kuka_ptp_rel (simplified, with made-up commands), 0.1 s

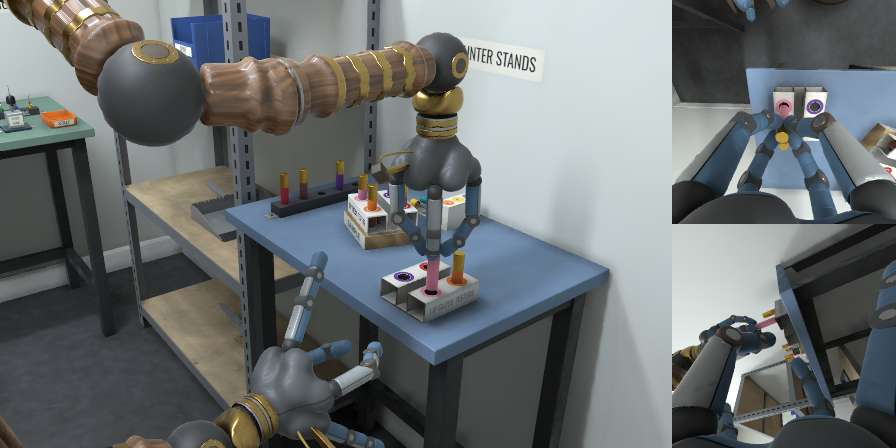R joints 93 22 -133 90 -21 19 -76, 602 58 819, 65 76 1, -70 61 -37, 40, tips 0 -30 179, 146 0 158, 0 30 179, -146 0 157. L joints -50 67 90 93 -65 -90 -49, 721 197 922, 3 -1 -100, -99 12 -3, 13, tips 0 13 179, 16 0 179, 0 -19 178, -16 0 179. Torso joints 412. Base. Camera 591 -729 1366, -2 91 -40, 100 3 0

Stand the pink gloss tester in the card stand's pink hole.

R: GRIP(40.1)
L: PTP_REL {A1 0.00, A2 -0.21, A3 0.11, A4 -0.05, A5 0.21, A6 0.11, A7 0.00}
L: GRIP(0.4)
